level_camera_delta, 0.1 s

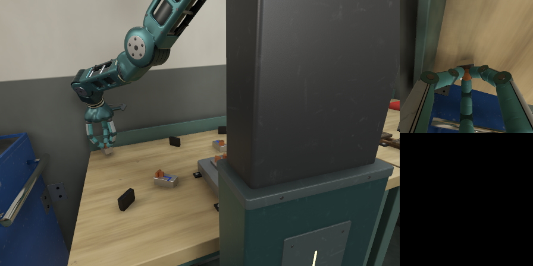R -367 316 766, 0 100 0, 18 0 -98, 10, tips 0 -13 152, 12 7 152, -11 6 152. Base. Camera 366, -2 36 93, 100 5 0

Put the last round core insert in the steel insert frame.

R501467500500500500501t500522487i474485481m526485481 B500500500
